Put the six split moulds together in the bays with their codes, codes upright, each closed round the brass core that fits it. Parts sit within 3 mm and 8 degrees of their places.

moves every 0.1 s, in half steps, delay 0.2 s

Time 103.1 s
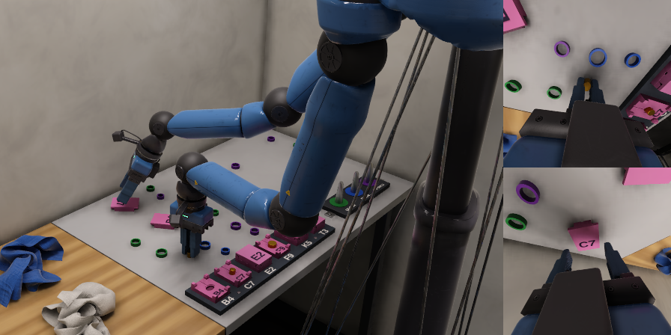C528 R430731646453588498505500400063e532656630 L479738591500600500587500450013e534671533

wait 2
L500490500
L502478499
L505464491
L509454477500504500500
L518456446500508500500
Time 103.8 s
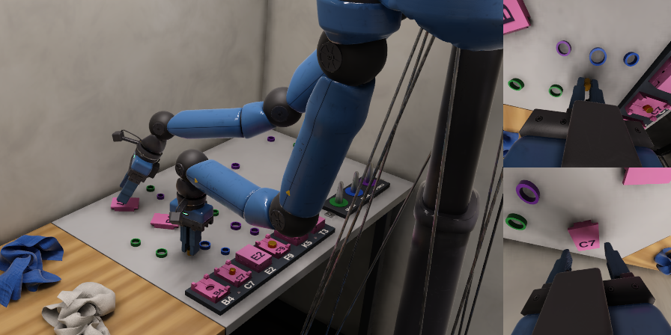C528 R429731646453588498505500400063e532656630 L479735591499600500587500450013e534671532

L530466416499510498500
L537482397499512498500
L539494390500512500500
L536502398500512500500
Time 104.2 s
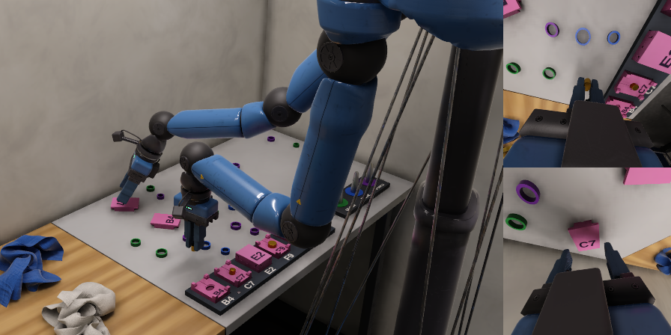C528 R429731646453588497505500400063e532656630 L484727578500600500584500445013e544674521

L530506416499510498500
L522512441497508500500
L514516463498506501500
L506514482
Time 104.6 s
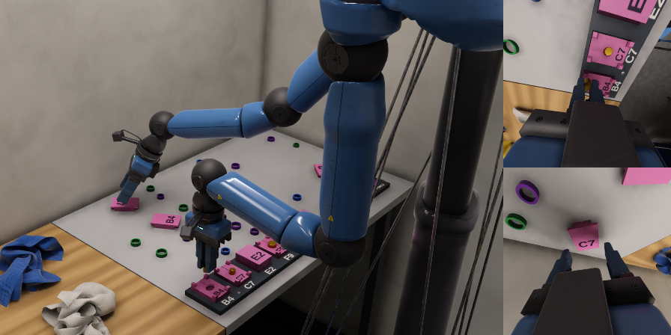C528 R430731646453588498505500400063e532656630 L492727557500600500579500438013e557673510

L501510494
L500508500
hold
L500502500
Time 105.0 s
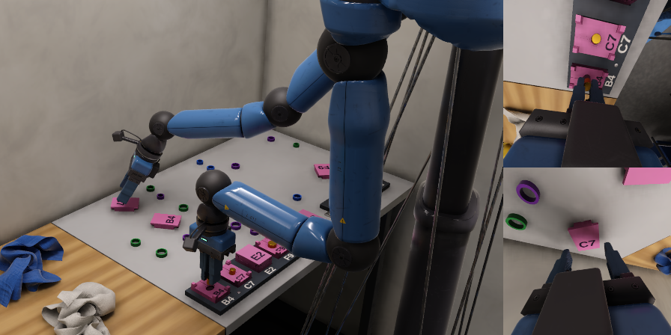C528 R430731646453588498505500400063e532656630 L493730554500600500578500437013e559673509

hold
hold
hold
R502510499 L500506500
R503520497 L499510498
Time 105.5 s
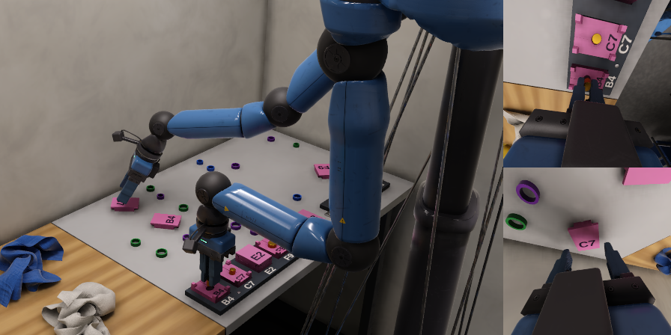C528 R430731646453588498505500400063e532656630 L493731554500600500578500437013e559673509

R502524499 L499512498
R500524500500500500480 L500510500
R500520500 L500510500
R500512500 L500510500
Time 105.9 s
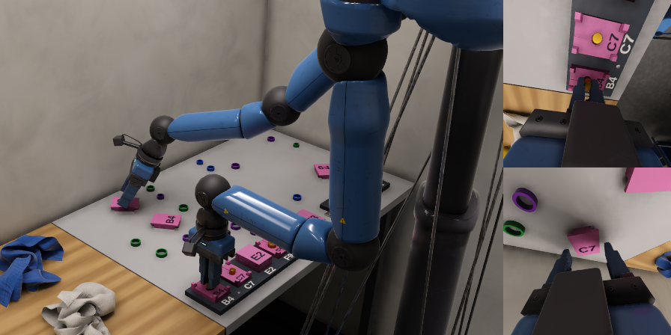C528 R430736646453588498505500400063e529654631 L493733554500600500578500437013e559673509

R500504500 L500510500
L500510500
hold
hold
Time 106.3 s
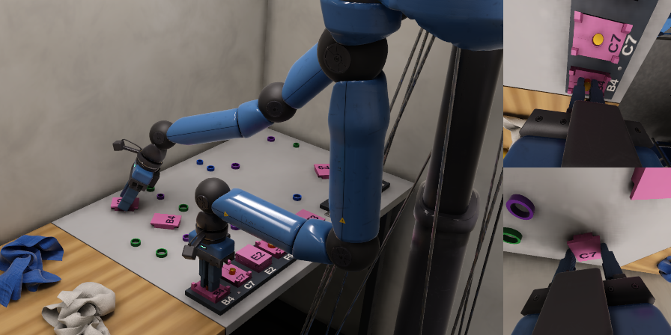C528 R430738646453588498505500400047e528653631 L493735554500600500578500437013e559673509

L502502499500500500510
L502502499500500500509
hold
hold
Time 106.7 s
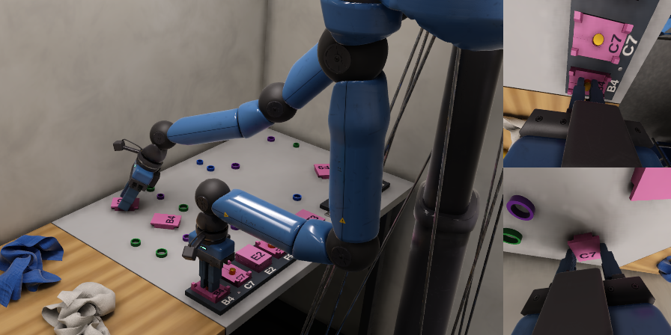C528 R430738646453588497505500400047e529653631 L493735554500600500578500437013e559673509

L499500498
R500500500 L499498498
R500492500 L500488500
R502480499 L500476500
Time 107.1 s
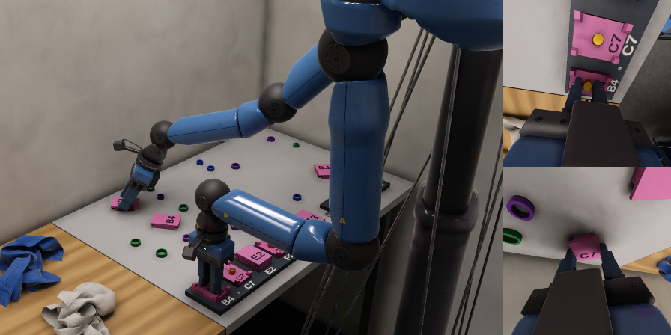C528 R430738646453588497505500400047e529653631 L493735554500600500578500437022e559673509

R505462493500494500500 L496474498
R516454482500484500500 L490478498
R535454458500466500500 L480480498
R555464432500446500500 L473484496
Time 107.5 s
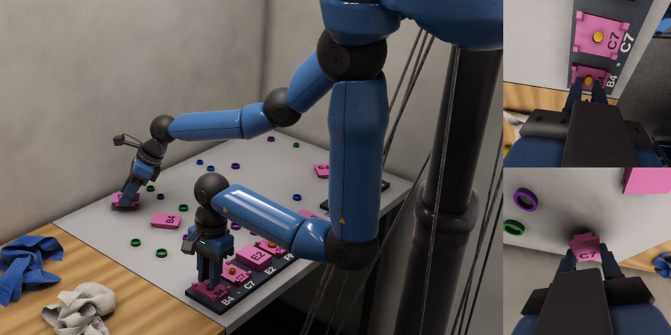C528 R431731644453588495511500401047e534658630 L492730554500600500578500437022e559673510

R571480413500432500500 L468488495
R579494404500422500500 L465492495
R585500402499418498500 L464494494
R586500403499418498500 L464496494
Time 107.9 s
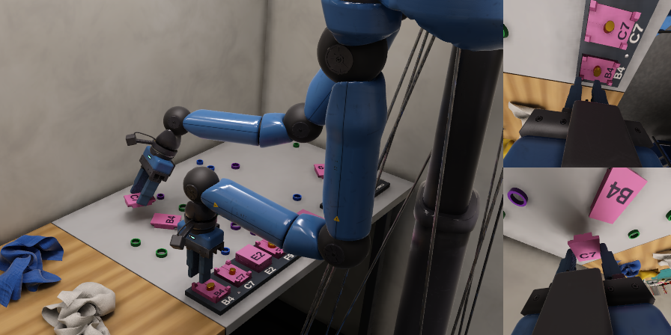C528 R446726627461588475555501417047e547666626 L485727553500600500578500437022e554674513

R588500402497418500500 L464498494
R589502404497418500500 L463500496
R589502407499420498500 L468500495
R589500407499420498500 L471498496
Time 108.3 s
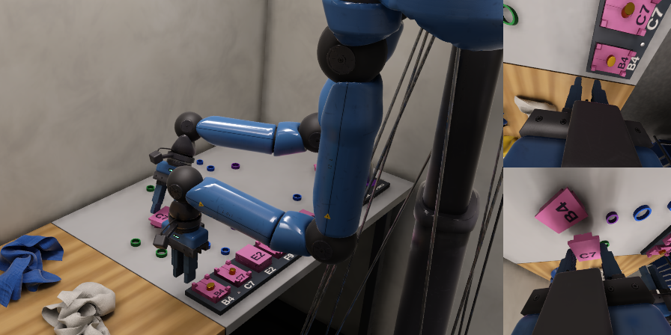C528 R466726607483588457593501464047e555669622 L477727551500600500578500437022e549674516

R590500408499418498500 L475500495
R590500411500418500500 L479500496
R588500412500420500500 L486500499
R587500416499422498500 L489498499
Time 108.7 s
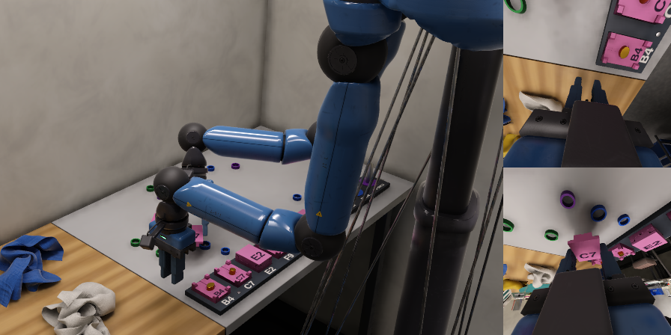C528 R485726587510589455597501524047e559670617 L471727550500600500578500437022e544674518

R577500427499432498500 L493498498
R564502440499442498500
R544502456499458498500
R528504472500472500500
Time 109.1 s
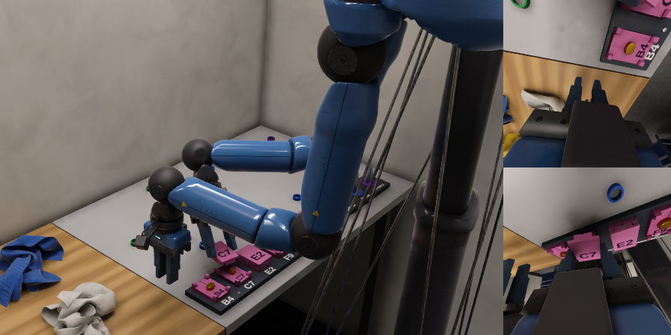C528 R502726572532588466573500569047e561671612 L469727550500600500578500437022e543674519

R514508486500486500500
R505510496
R500506500
R500504500
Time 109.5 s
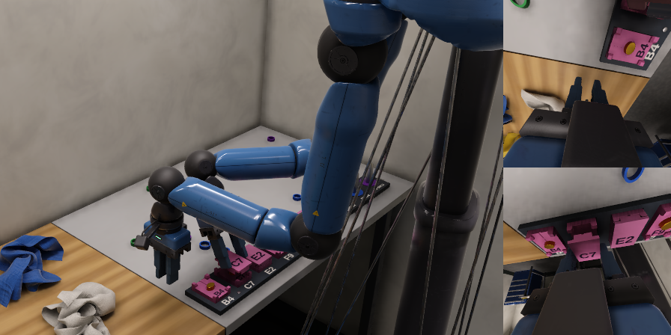C528 R506728568536588470563500578047e561670610 L469727550500600500578500437022e543674519

hold
hold
R500500500
hold
hold
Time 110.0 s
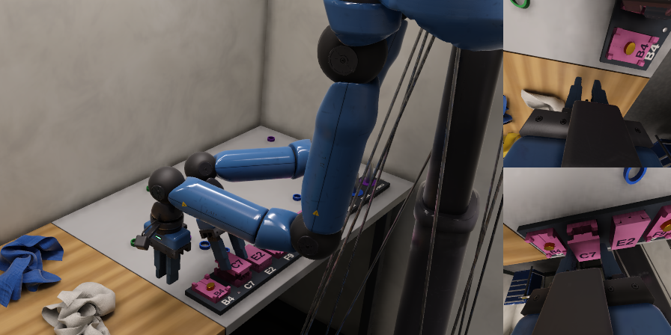C528 R506728568536588470563500577047e561670610 L469727550500600500578500437022e543674519

R500504500
R500510497
R500510497
R500510500
R501512502
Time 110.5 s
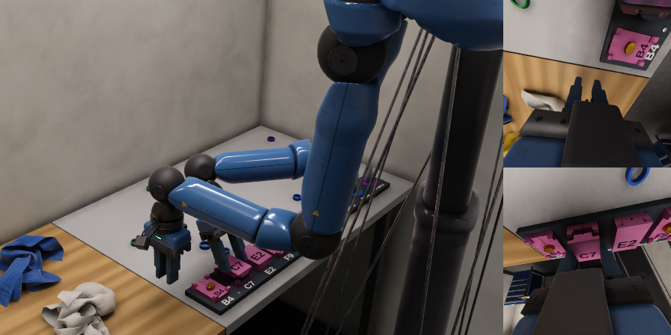C528 R506730567536588470563500577047e561670610 L469727550500600500578500437022e543674519

R501516502
R501520502
R500524500
hold
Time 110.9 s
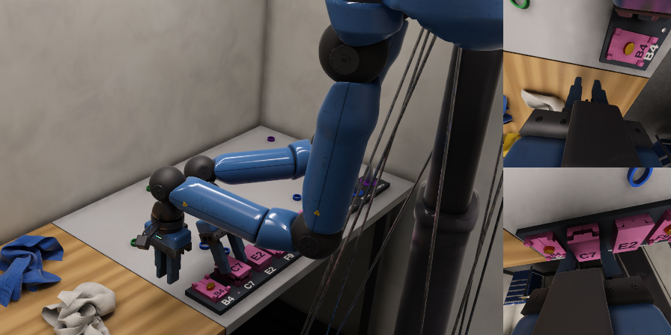C528 R506731567536588470563500578047e560670610 L470727550499600500578500437022e543674519

R503518500
hold
hold
R504516499
hold
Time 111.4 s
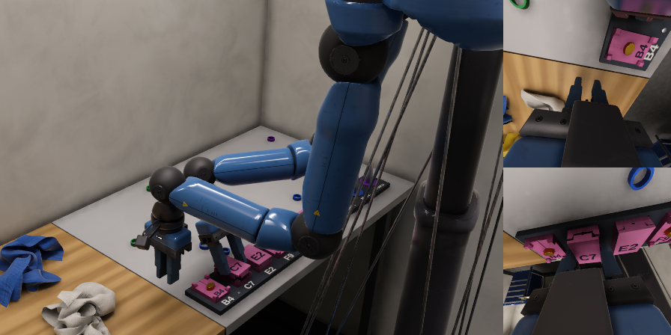C528 R506732568537588470563500578047e560670610 L470727550499600500578500437022e543674519

R503516500500500500500
hold
R500516500
hold
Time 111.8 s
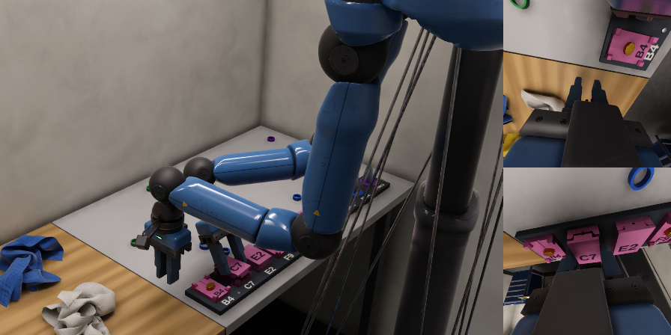C528 R506732568537588470563500578047e559670610 L470727550500600500578500437022e543674519

R500516497
hold
R502516496
R503516497
hold
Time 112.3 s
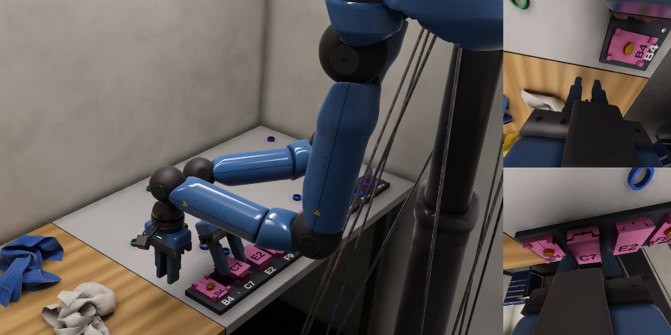C528 R506732568537588471563499578047e559670610 L470727550499600500578500437022e543674519

hold
R502516499
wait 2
R502508499501500502510
R502502499501500502511
R502500499
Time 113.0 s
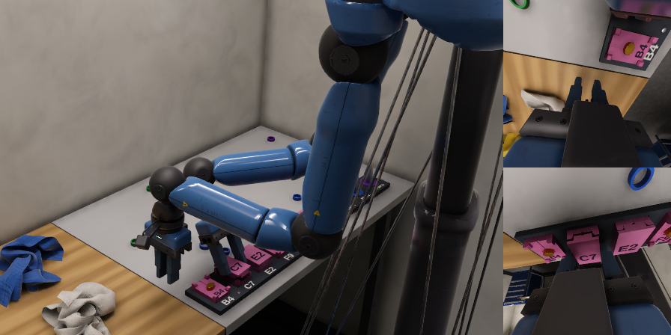C528 R506732568537588471563500578047e559670610 L470727550499600500578500437022e543674519

R502500499498500501500
hold
hold
R500490500
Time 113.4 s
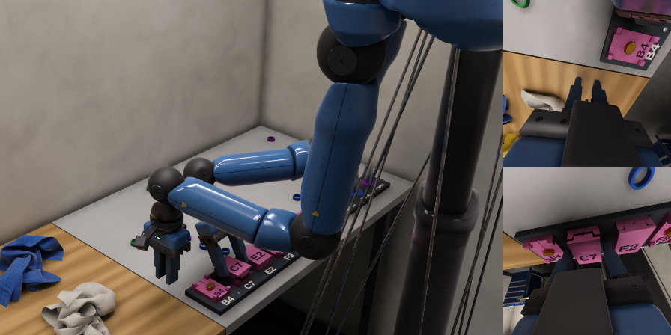C528 R506732567537588471563500578058e560670610 L469727550500600500578500437022e543674519

R500480500
R500480500
R500484500501500502500
R500492500509500511500
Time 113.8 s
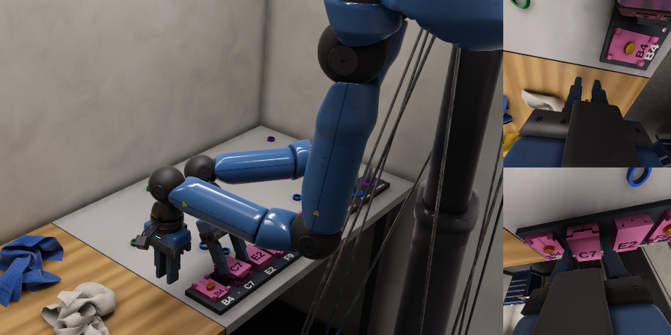C528 R506729568536588471563500578058e561670610 L469727550500600500578500437022e543674519

R500500500516500520500
R498504501519500523500
R498504501520500525500
R498502501520500525500
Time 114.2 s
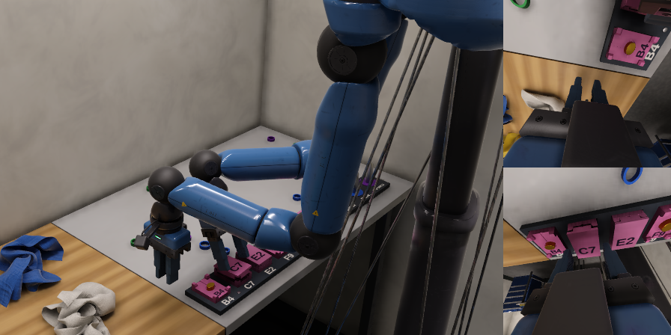C528 R506728568527594478563500578058e565672610 L469727550500600500578500437022e543674519

R498500501520500525500
R497500503520500525500
R497500503519500523500
R498500501511500514500
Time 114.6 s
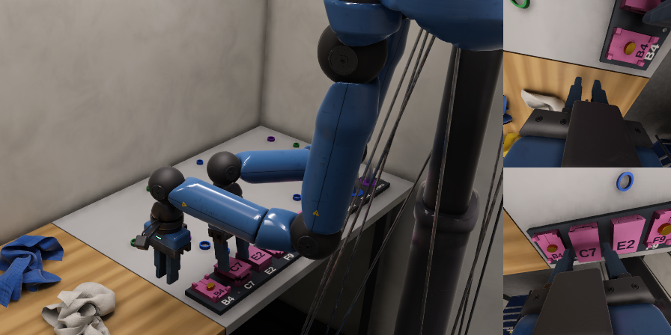C528 R506728568508599493563500578058e572673610 L469727550500600500578500437022e543674519

hold
hold
R500500500500500500464
hold
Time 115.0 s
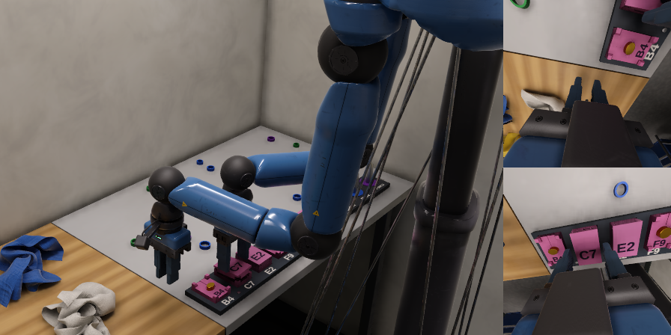C528 R505728568500600500563500578058e573673611 L470727550500600500578500437022e543674519

hold
hold
hold
hold
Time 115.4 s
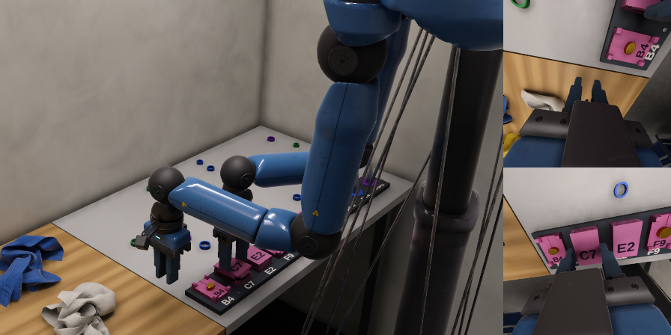C528 R505728568500600500563500578034e573673611 L469727550500600500578500437022e543674519

hold
R500504500
R500508500
R500514500
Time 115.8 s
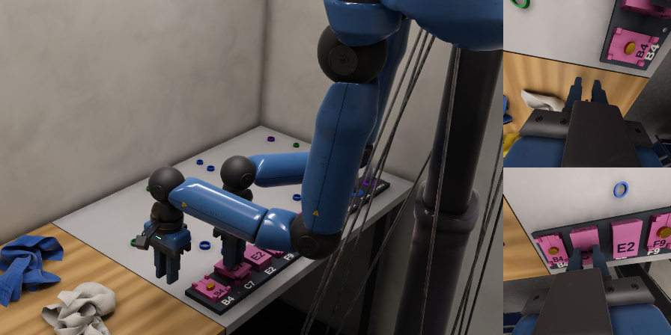C528 R505729568500600500563500578022e573673611 L469727550500600500578500437022e543674519

R500518500
R500522500
R498526501
R500528503
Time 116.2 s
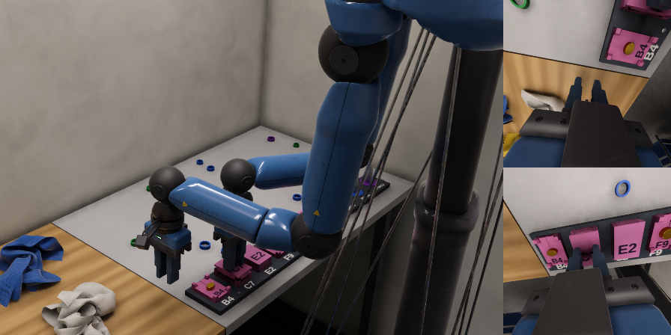C528 R505730568499600500563500578022e573673611 L470727550499600500578500437022e543674519

R500528503
R500530503
hold
hold
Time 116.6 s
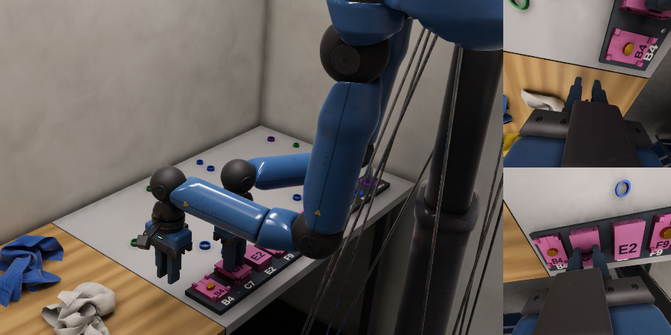C528 R505730568500600500563500578022e573673610 L470727550499600500578500437022e543674519

R500532503
R500534503
R500536503
R500538503
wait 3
R500516503
R500496503
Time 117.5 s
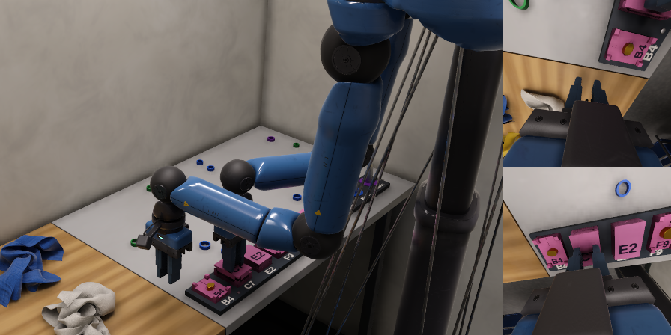C528 R505730568500600501563500578022e572673610 L470727550499600500578501437022e543674519

R500490503
R501490502
hold
hold
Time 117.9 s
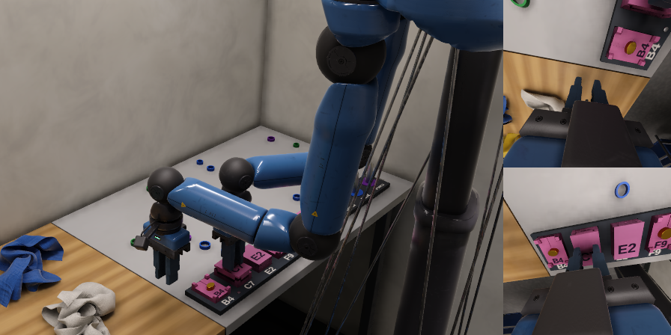C528 R505729568500600500563500578022e573673611 L469727550500600500578500437022e543674519

hold
hold
hold
hold
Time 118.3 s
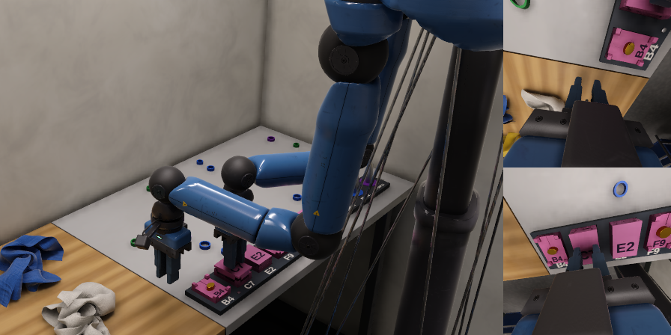C528 R506728568500600500563500578022e573673611 L470727550500600500578500437022e543674519

R500496500500500500540
R500494500
R500494500
hold
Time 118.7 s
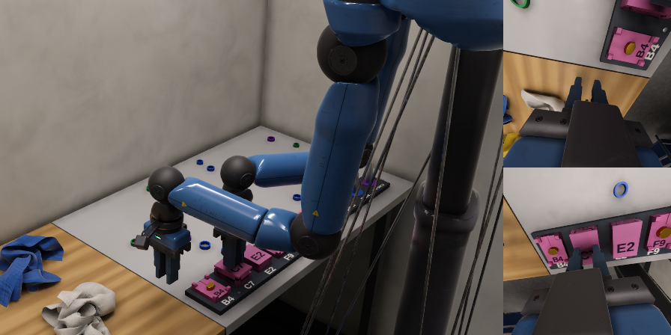C528 R505728568500600500563500578022e573673611 L469727550500600500578500437022e543674519

hold
hold
R500512500500502500500
R500524500
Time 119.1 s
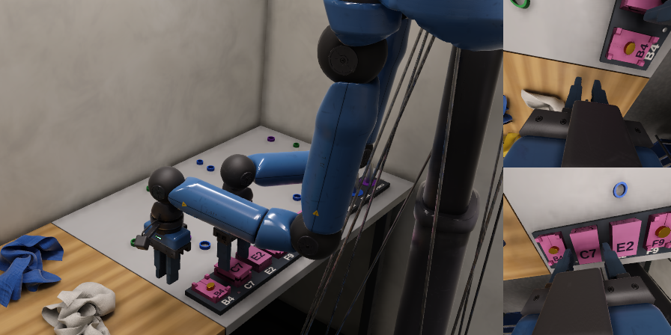C528 R505728568500600500563500578062e573673611 L469727550500600500578500437022e543674519

R500524500
R500516500
R500510500
R500506500
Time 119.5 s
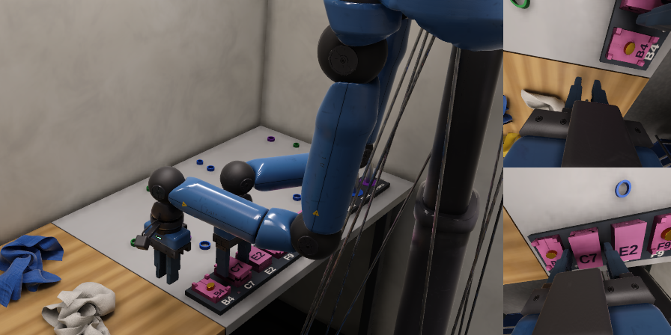C528 R505732568500600500564500577062e573673611 L469727550500600500578500437022e543674519

hold
hold
R500500500500500500479
hold
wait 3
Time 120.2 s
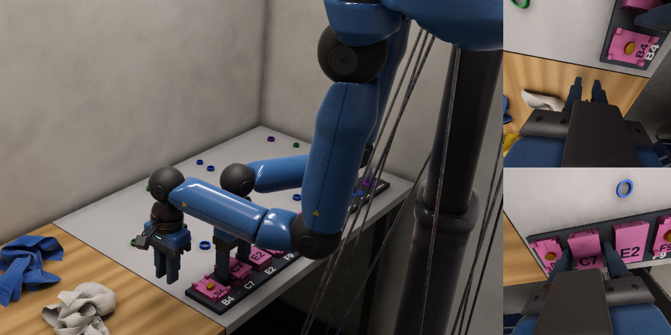C528 R505733568500600500564500577062e573673611 L469727550500600500578500437022e543674519

hold
R500500500
R498502501
R497502503500498500500
